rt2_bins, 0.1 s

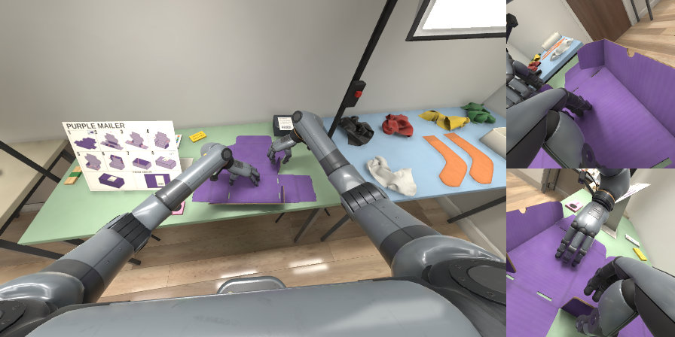R 624 -161 65, -7 0 -100, 14 99 -1, 32, tips 17 21 124, 26 69 125, 6 69 124, -15 69 121. L 547 7 16, 2 -2 -100, 2 100 -2, 96, tips 17 10 122, 29 -106 123, 6 -107 124, -18 -107 121. Base. Head -4 52. Camera 119 -4 663, 62 -5 -79, -7 -100 0

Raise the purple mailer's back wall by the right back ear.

0 128 129 127 128 128 128 193 128 129 128 128 126 128 128 126 128 128 126 128 128 128 128 128 128 128 0 128 128 128 128 128 128 128 128 128 128 128 128 128 128 128 128 128
